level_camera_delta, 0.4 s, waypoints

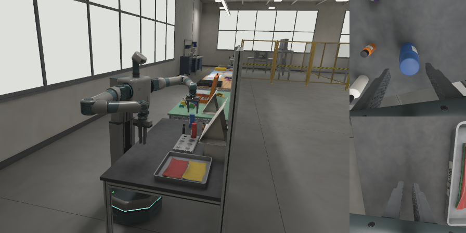R -202 673 1590, -1 100 0, 91 0 -41, 20. L 200 663 2374, 6 99 16, -93 0 36, 79. Base. Camera 832, 1 29 96, 100 -3 0

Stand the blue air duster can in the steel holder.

R500500500 L498582509500499500500 B500500500
